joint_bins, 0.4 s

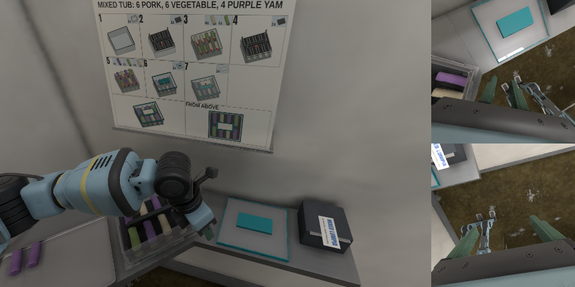R joints 10 113 9 134 105 -72 46, 328 -362 1023, 0 0 -100, 0 -100 0, 110. L joints 87 41 -75 116 72 -81 31, 445 115 915, 10 -25 -96, -65 -75 12, 28. Torso joints 453. Base. Head 14 35. Camera 171 21 1385, 80 20 -57, 24 -97 0

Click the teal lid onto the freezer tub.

128 128 128 128 128 128 128 255 131 103 124 108 135 137 55 65 128 128 128 128 128 128
